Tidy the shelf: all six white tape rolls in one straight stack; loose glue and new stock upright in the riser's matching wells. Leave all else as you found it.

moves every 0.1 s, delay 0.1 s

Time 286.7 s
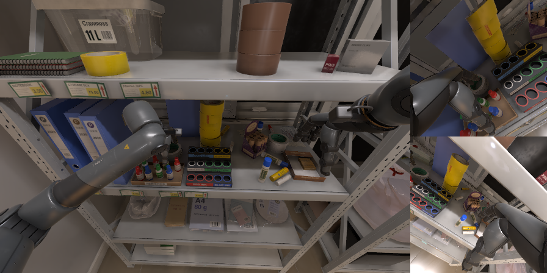C535 R567564321500600500506500600096t517487622i529606624m506607625r482607621e626534232 L468596360500600500494500400096t517513622i529394623m506393625r482393621e401589285

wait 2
Lr501511502
Lr504542495
Lr505563468
Lr504551450
Lr501524457
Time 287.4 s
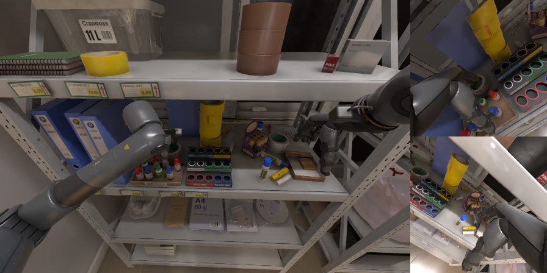C535 R567564321500600500506500600096t517487622i529606624m506607625r482607621e626534232 L468596360500600500494500400096t517513622i529394623m506393625r487449603e401589285

hold
Lr500501493
Lr500500495
Lr500499496
Rr501490501
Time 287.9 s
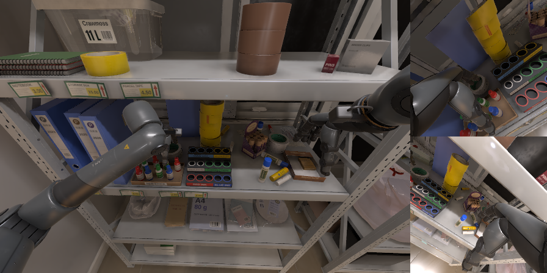C535 R567564321500600500506500600096t517487622i529606624m506607625r482607621e626534232 L468596360500600500494500400096t517513622i529394623m506393625r487461569e401589285

Rr504458495
Rr505437468
Rr504449448
Rr501477454
hold
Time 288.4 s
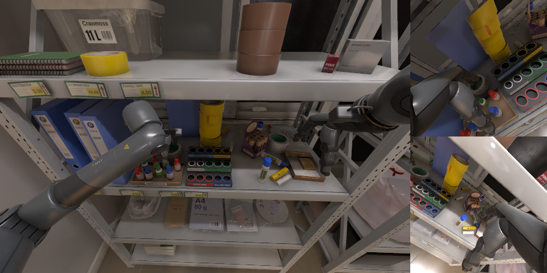C535 R567564321500600500506500600096t517487622i529606624m506607625r487541581e626534232 L468596360500600500494500400096t517513622i529394623m506393625r487460567e401589285

Rr500500492
hold
R500508502498502504500t500506502i499494501m500494500
R500521506495504509500t500511502i499489501m500488500
R499540510492508518500t500512502i499489501m500488500
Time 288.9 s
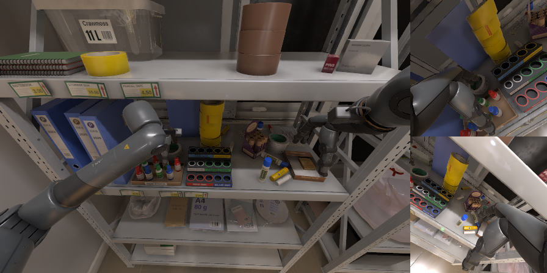C535 R567566322496600498507502600096t517490623i529602625m506604625r487540567e626534232 L468596360500600500494500400096t517513622i529394623m506393625r487460567e402589285

R497558512488514528500t500511500i499488500m500488500
R493563509486518534500t500509500i499488500m500488500e504513500
R491558504487520534500t500509500i499489500m500488500e508532500
R486548501488522533500t500511500i499489500m500488500e510548499
R483540498488522532500t500510500i499488500m500488500e507549495
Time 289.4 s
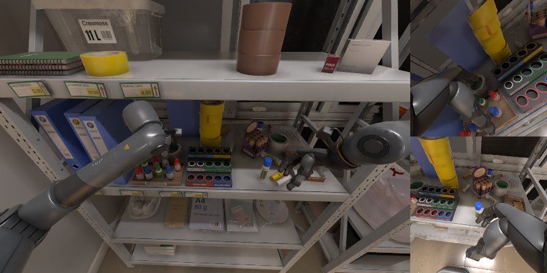C535 R562595325443581486526534590060t517507624i527583625m506584625r487540567e628542232 L468596360500600500494500400096t517513622i529394623m506393625r487460567e401589285

R481532498487523532500t500509500i500495500m500495500e504542492
R480526498487524532500t500509500i500495500m500495500e500536491
R480519499487524531500t500501499i500497499
R480513500486523530500t500510498i499491498m500492498r500500498
R481509502485523530500t500502500i500499500m500499500r500500501
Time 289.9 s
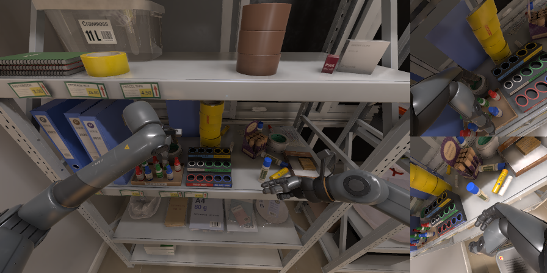C535 R551608326406532507529571564038t517518624i526572624m506573625r487540567e629564228 L468596360500600500494500400096t517513622i529394623m506393625r487460567e401589285

R482505504485522530500t500508499i500497500m500497499r500500499
R483502505484522530500t500498501i500504501m500502501r500500501
R484500506483522530500
R485498507482522531500
R486496508481521532500i500501500m500501500
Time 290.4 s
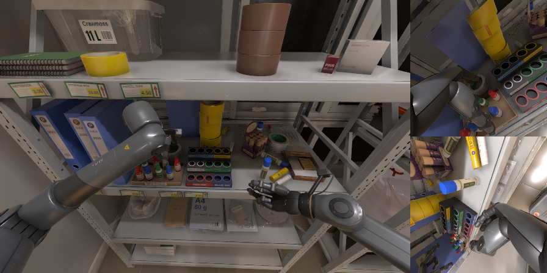C535 R542608330412486545500595531034t517522624i526572625m506572625r487540567e627579224 L468596360500600500494500400096t517513622i529394623m506393625r487460567e401589285

R489495509481520531500
R490495509481518529500
R490495508480517530500
R490495509478517532500
R490495509477516533500
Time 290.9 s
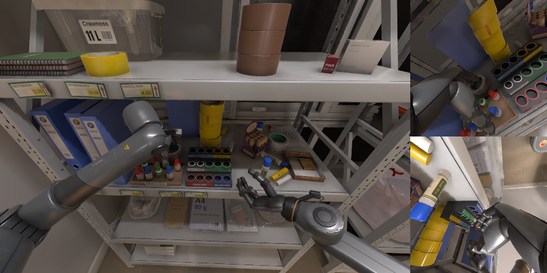C535 R537605336450467580451587505035t517521624i526573625m506572624r487540567e624587226 L468596360500600500494500400096t517513622i529394623m506393625r487460567e401589285

R490496509477515532500
R490496508477514531500
R490497507477512530500
R489497506477511530500e494511513
R488497506476511530500e492513513
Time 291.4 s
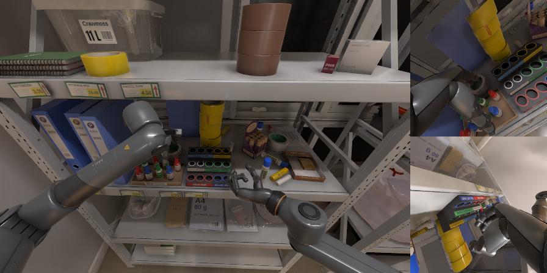C535 R533604341489489599410543494035t517521624i526573625m506573624r487540567e622591234 L468596360500600500494500400096t517513622i529394623m506393625r487460567e401589285

R486497505474510530500e492512514
R485497504474509530500e491512515
R484498504473510530500
R483497503471510530500
R483497503470509529500
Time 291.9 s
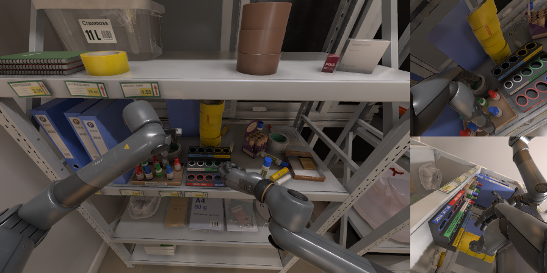C535 R526604344501536593401486507035t517521624i526573625m506573624r487540567e617598242 L468596360500600500494500400096t517513622i529394623m506393625r487460567e401589285

R484498502471508527500
R486498502471509525500
R487498502469509524500
R489497502467510523500e485508519
R492498503466512521500
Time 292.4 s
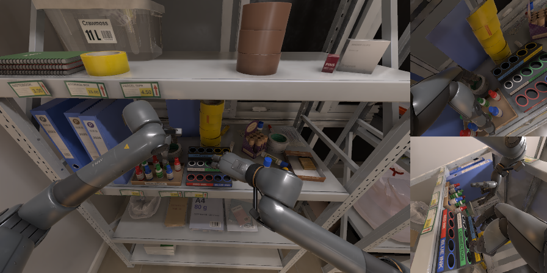C535 R517605344486579560421454541035t517521624i526573625m506573624r487540567e611602252 L468596360500600500494500400096t517513622i529394623m506393625r487460567e401589285

R495498504465513518500
R500498506465515516500
R505498507465517514500
R510499508466517511500
R513498507471516507500
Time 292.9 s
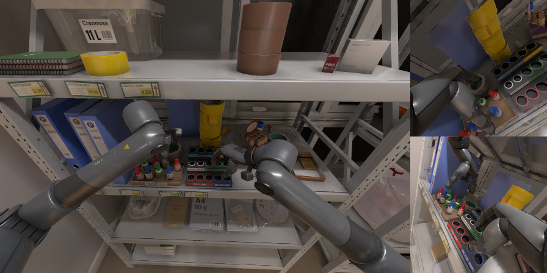C535 R516604345466594508453476585035t517521624i526573625m506573624r487540567e603604263 L468596360500600500494500400096t517513622i529394623m506393625r487460567e402589285

R513497506477514505500
R509498504485509503500
R504499502494504500500
hold
hold
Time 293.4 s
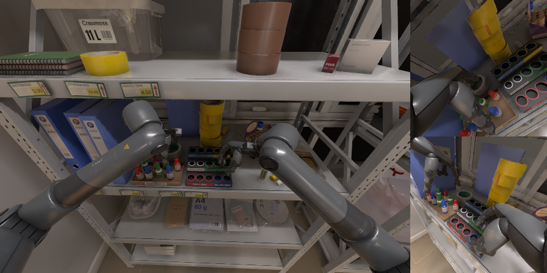C535 R520604347460591486470501595035t517521624i526573625m506573624r487540567e601602269 L468596360500600500494500400096t517513622i529394623m506393625r487460567e401589285

R502499500500500501500 Lt500499500
R510497505499502504500 L499503499t500494502i499506501m500506500
R519494512498505506500 L498506499t500489502i499511501m500512500
R529491518498507508500 L498507498t500486502i499511501m500512500
R535489522497508509500 L498507498t500489500i499512500m500512500
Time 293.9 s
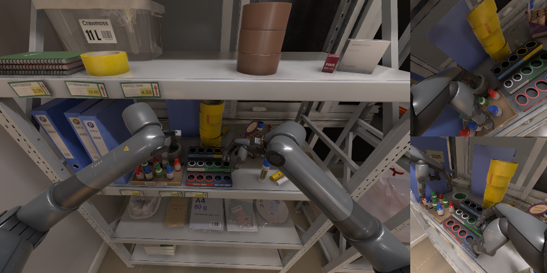C535 R526601350453588487474501597035t517521624i526573625m506573624r487540567e602602268 L467598360500600500494500400086t517505624i528403625m506402625r487460567e401590285

R538490524497509510500 L498507499t500491499i499512500m500512500
R539491525497510510500 L498507499t500492499i499511500m500512500
R539492525498509510500 L498508499t500488500i499511500m500512500
R537492523499508510500 L498508498t500488500i499512500m500512500
R529494518500507509500 L498507498t500489500i499511500m500511500
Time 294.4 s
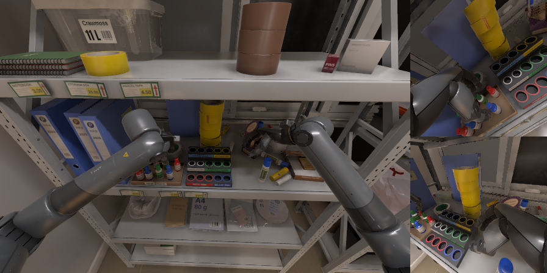C535 R546596363436576492490502599035t517521624i526573625m506573624r487540567e604601266 L466602359500600500494500400051t517488624i527421625m506420625r487460567e400591282

R520496512500505507500 L498507499t500491500i499506500m500505500
R510498506500503504500 L497507499t500498500i500503500m500504500
L497507498t500498500
L498504499i500502500
L499502499t500493499i500504499m500504499r500500498
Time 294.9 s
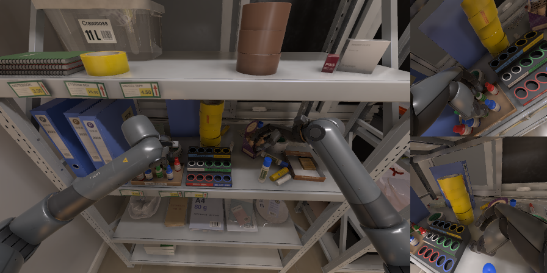C535 R553594368429570496496501600035t517521624i526573625m506573624r487540567e604601265 L465605358500600500494500400033t517479624i526429625m506429625r487460567e399593280

Lt500499500i500501500m500501500r500500499
Lt500499500i500499500m500499500
L500500500r500500501
hold
hold
L500509500
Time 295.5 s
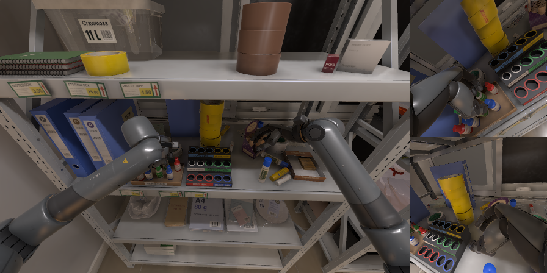C535 R553594368429571496496501600035t517521624i526573625m506573624r487540567e604601265 L465606358500600500494500400030t517477623i526430625m506429625r487460567e398593279

L501517499
L500517499
L500514500
L500512500
L500508500
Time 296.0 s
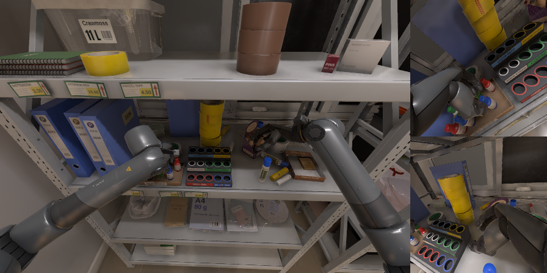C535 R553594368429571496496501600035t517521624i526573625m506573624r487540567e604601265 L465613358500600500494500400030t517477623i526430625m506429625r487460567e398595277

L500504500
hold
hold
Lt500497500i500503500m500503500
Lt500495500i500505500m500505500
Li500505500m500505500
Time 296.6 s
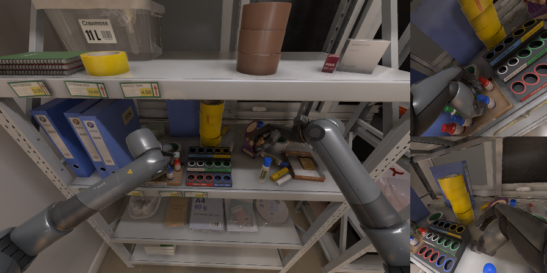C535 R553594368429571496496501600035t517521624i526573625m506573624r487540567e604601265 L465615358500600500494500400029t517476623i526430625m506430625r487460567e398596276

Lt500496500i499505500m500505500
Lt500497500i499505500m500505500
Lt500496500i499505500m500505500
Lt500496500i499506500m500505500
Lt500496500i499506500m500505500
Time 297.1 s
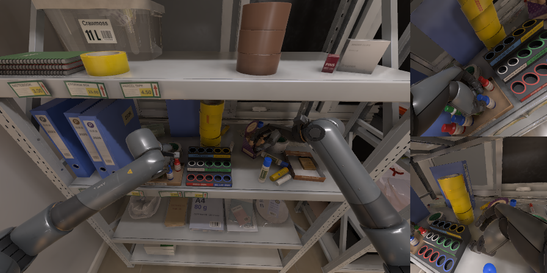C535 R553594368429571496496501600035t517521624i526573625m506573624r487540567e604601265 L465615358500600500494500400015t517470623i525439625m506438625r487460567e398596276

Lt500501500i500501500m500505500
Lm500505500
Lt500498500i500503499m500501500
Lt501491498i499506499m500501499r500500499
Lt501488497i499507498m500502498r500500497
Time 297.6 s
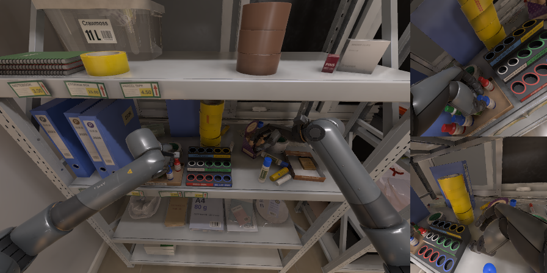C535 R553594368429571496496501600035t517521624i526573625m506573624r487540567e604601265 L465615358500600500494500400011t517470624i525441625m506444625r487460567e398596276

Lt501488497i499507498m500504498
L500499500t501488496i499508497r500500497
L500494500t501488497m500504498r500500497
L500489500r500500497
L500486500m500505498r500500497
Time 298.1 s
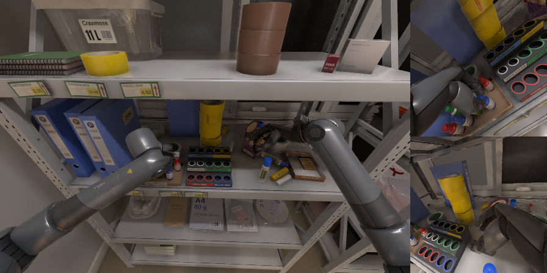C535 R553594368429571496496501600035t517521624i526573625m506573624r487540567e604601265 L465614358500600500494500400008t516468623i524443625m506443625r487460563e398596276

L500485499
L500490499t502487496r500499497
hold
Lr500499498
Lt502487496i499508497m500505497r500499498
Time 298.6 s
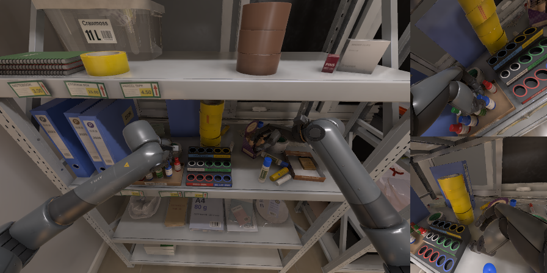C535 R553594368429571496496501600035t517521624i526573625m506573624r487540567e604601265 L465609358500600500494500400008t516467624i524443625m506444625r487459558e398594278

L502499500i499509497
L511495497t502486496r500499499
L522490494500500499500
L535488491
L543489488500500499500
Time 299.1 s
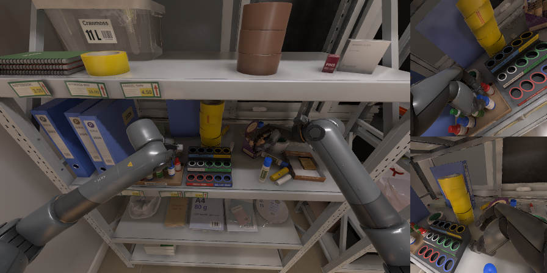C535 R553594368429571496496501600035t517521624i526573625m506573624r487540567e605601265 L470606357501600500494500400008t517467624i524443625m506443624r486458556e401595281

L547492488t502485495m500506497e526500522
L548495488500500499500i499510496e529499522
L548498490e532501520
L548501492500500498500t502485495m500507497e534501518
L549502497
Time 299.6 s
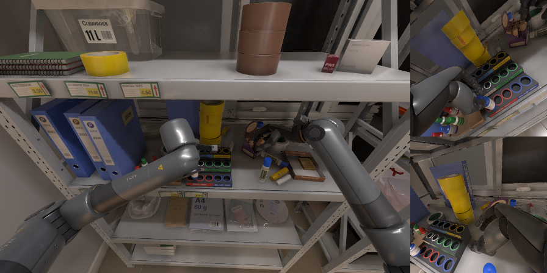C535 R553594368429571496496501600035t517521624i526573625m506573624r487540567e604601265 L494603351502600500494500400007t517467623i524444625m506443624r486457556e416595292

L549502502501500499500
L547501506
L542501509
L529507508500500499500
L515512505
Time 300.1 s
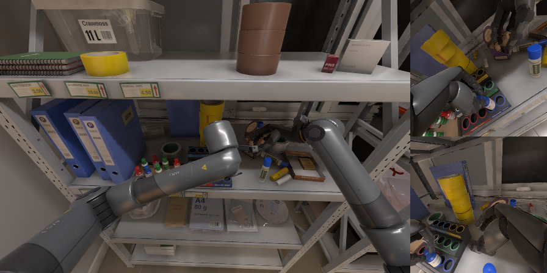C535 R553594368429571496496501600035t517521624i526573625m506573624r487540567e604601265 L520604352503600501495501400007t517467623i524444625m506443624r486457556e436593301

L505510502
hold
hold
L500500500
hold
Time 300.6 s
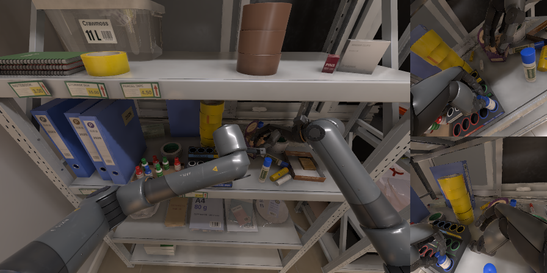C535 R553594368429571496496501600035t517521624i526573625m506573624r487540567e605601265 L524608353504600501495501400007t517467623i524444625m506443624r486457556e440593301

hold
L501501499502500502500
L501502499504500504500
L501502499
L501502499501500501500
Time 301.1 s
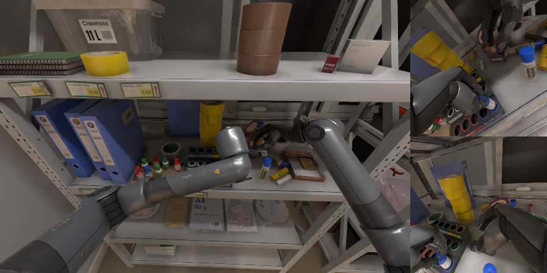C535 R553594368429571496496501600035t517521624i526573625m506573624r487540567e604601265 L524608353501600504495504400007t517467623i524444625m506443624r486457556e440593301

L500504500
L500506500
L499507500
L500508500
L500508500
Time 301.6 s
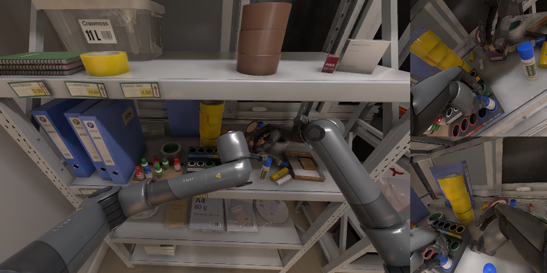C535 R553594368429571496496501600035t517521624i526573625m506573624r487540567e604601265 L525611353501600504495504400007t517467623i524444625m506443624r486457556e440594301

L500508499e498500500
hold
L500501500
hold
hold
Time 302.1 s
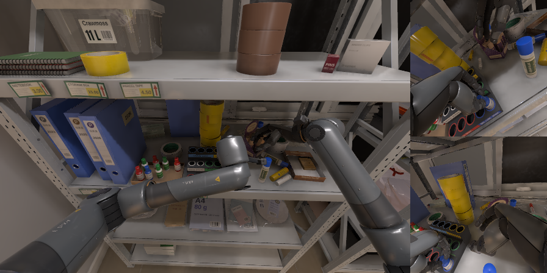C535 R553594368429571496496501600035t517521624i526573625m506573624r487540567e604601265 L525614353500600504495505400007t517467623i524444625m506443624r486457556e439594300

Lt501489497i499507498m500505498
Lt500496499i500502499m500502499
Lt500501500i500499500m500499500
Lt500501500i500499500m500499500
Lt500502500i500498500m500498500
Lt500502500i500498500m500498500
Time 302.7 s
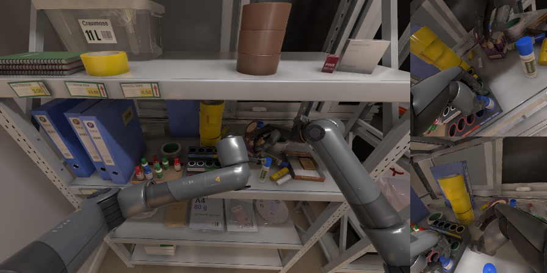C535 R553594368429571496496501600035t517521624i526573625m506573624r487540567e604601265 L525614353501600504495504400010t517468624i524442625m506442625r486457556e439594300

Lt500504500i501494500m500494500r500501502
Li501494500r500501505
Lt500501500r500501505
Lt500499500r500501506
L500499500r500501505
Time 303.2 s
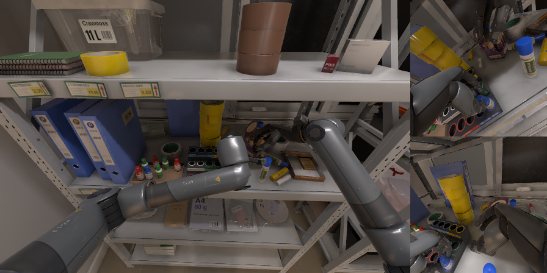C535 R553594368429571496496501600035t517521624i526573625m506573624r487540567e604601265 L525614353501600504495504400020t517472624i525436625m506436625r487459561e439594300

L500493500r500501504
L501487500
L508486499i500501500r500500501
L516489498t500503500i500498500m500497500r500500501
L522494498t500508500i501492500m500492500
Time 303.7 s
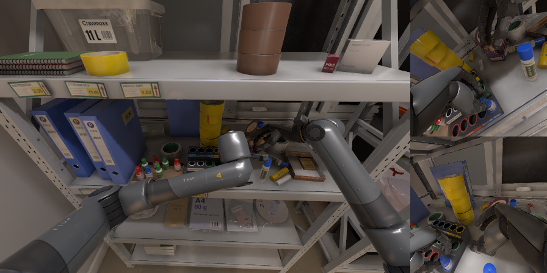C535 R553594368429571496496501600035t517521624i526573625m506573624r487540567e605601265 L526610353501600504495504400019t517471624i525435625m506435625r487460566e441593302

L524499499
L516500499
L505500499500500500500
L499500500
hold
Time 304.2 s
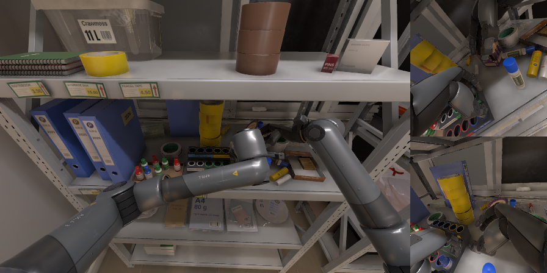C535 R553594368429570496496501600035t517521624i526573625m506573624r487540567e604601265 L534608353500600504495504400035t517479624i526427625m506428625r487460567e449591303

hold
hold
B504500496
B516500485
B529499472
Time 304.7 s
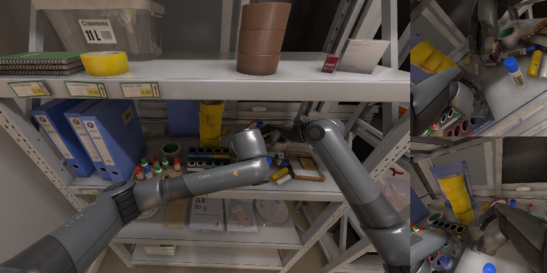C535 R553594368429571496496501600035t517521624i526573625m506573624r487540567e604601266 L534608353500600504495504400035t517479624i526427625m506427625r487460567e449591303

R502503505 L502502505 B537499464
R504504506 B534499468
R503502502500500501500 B523500480
R499497495 L498498495
L496495490
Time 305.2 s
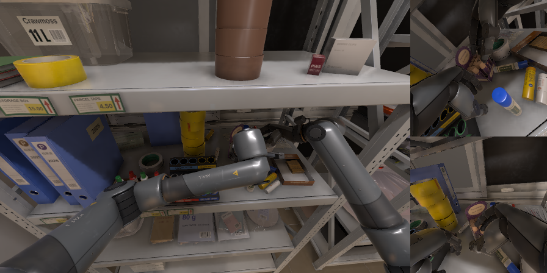C536 R553595367429570496496502600035t517521624i526573625m506573624r487540567e603601262 L534609352500600503495503400035t517479624i526427625m506427625r487460567e448590299

hold
R497496492
hold
hold
hold
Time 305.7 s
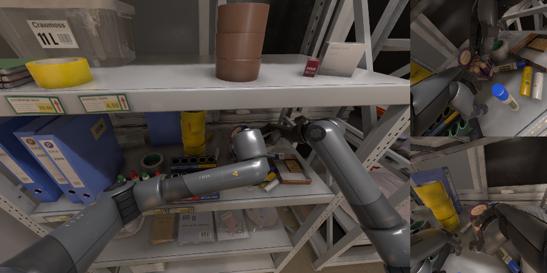C535 R553593368429570497496500600035t517521624i526573625m506573624r487540567e605601268 L535608353500600505494505400035t517479624i526427625m506427625r487460567e450591305

hold
hold
hold
R505505500500503503500 L488496506501501501500t500505500i500496500m500496500
R512513504500506507500 L476494516502502502500t500510500i501490500m500490500
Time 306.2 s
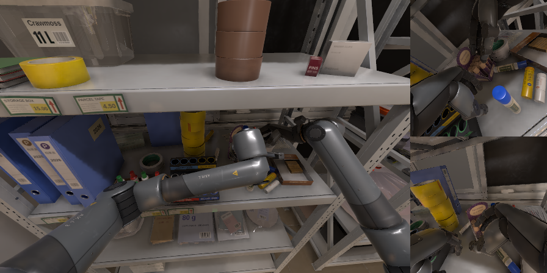C535 R553594368429570497496501600035t517521624i526573625m506573624r487540567e605601266 L535608353500600505495505400035t517479624i526427625m506427625r487460567e450591304

R519520504501508509500 L469492524503502502500t500515500i501486500m500485500
R523523501501510510500 L469490528502502501500t500517500i502483500m500483500
R525524500501510510500 L474490535500502499500t500517500i502483500m500482500
R525523501501509510500 L482493541499502498500t500512500m500486500
R519519502501508509500 L490498546498503497500t500509500i501493500e501486507
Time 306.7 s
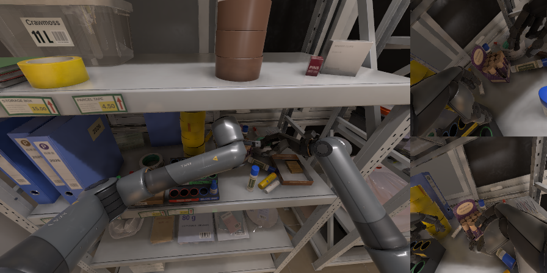C535 R563604369419558509511500599035t517521624i526573625m506573624r487540567e603609256 L520604366499600507491507401076t517499624i528406625m506407625r487460567e440588304

R512513502500507507500 L496502548497504497500i500497500e508483509
R505505501 L502509546497506498500
L507515541497508500500
L510518532499509501500
L511518521500510502500
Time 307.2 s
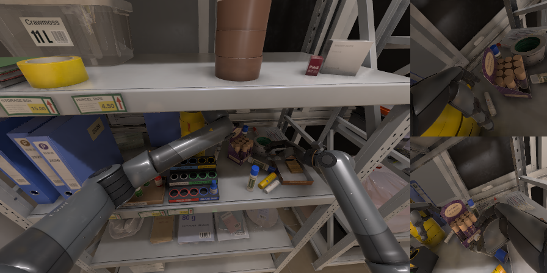C535 R569609370415549517521501598035t517521624i526573625m506573624r487540567e601613251 L519606390502600501481501402092t517508623i529399625m506399625r487460567e446580308

L508513511501507502500
L503506504
hold
hold
hold
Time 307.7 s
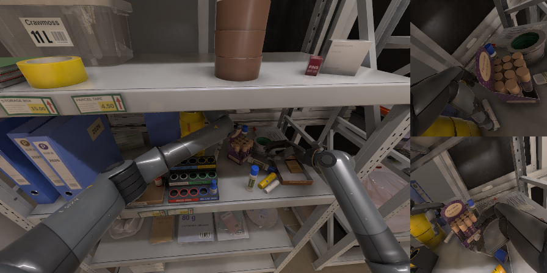C535 R569609370415550517521501598035t517521624i526573625m506573624r487540567e601612251 L522612396500600501472501404093t517508623i529399625m506399625r487460567e451578308

hold
L493509497500499500500
L485518494500497500500
L484527494500497500500
L488530496500498500500
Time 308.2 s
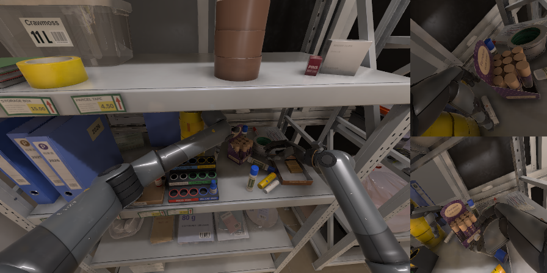C535 R568609370415550517521501598035t517521624i526573625m506573624r487540567e600612251 L519616395500600501474501403093t517508623i529399625m506399625r487460567e448581307

L495528498
L499522499500499500500
L501515500
L500511499
L499505500
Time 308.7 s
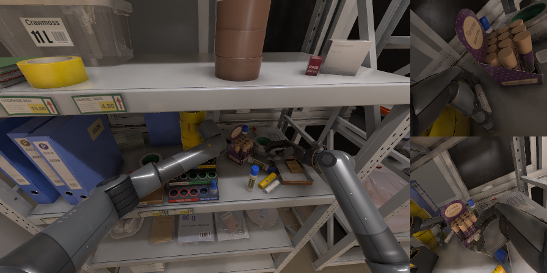C535 R569609370415550517521501598035t517521624i526573625m506573624r487540567e601612251 L516629394500600501476501403093t517508623i529399625m506399625r487460567e446587305

L499502500
R500500500
hold
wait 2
L500499500t500499501i500501500m500502500
L500498500i500499500m500501500
